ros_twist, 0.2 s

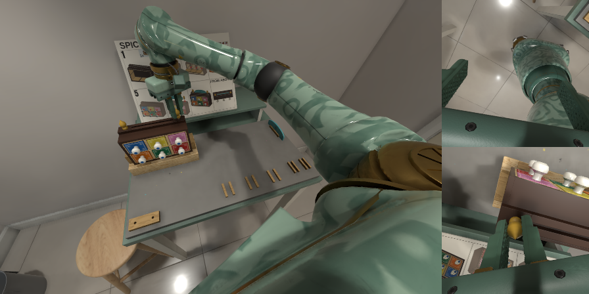R 566 -178 1016, 0 1 -100, -18 98 1, 16. L 307 274 1086, 0 0 -100, 0 -100 0, 110. Base. Head -37 49. Camera 156 -47 1303, 53 -40 -75, -61 -80 0

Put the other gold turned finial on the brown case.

right_twist: {linear: {x: 0.001, y: 0.004, z: -0.001}, angular: {x: 0.00, y: 0.00, z: 0.00}}
right_gripper: {position: 0.000}
left_twist: {linear: {x: 0.000, y: 0.000, z: 0.000}, angular: {x: 0.00, y: 0.00, z: 0.00}}
left_gripper: {position: 0.110}
cmd_vel: {linear: {x: 0.000, y: 0.000}, angular: {z: 0.00}}
head: {pan: 0.00, tilt: 0.00}
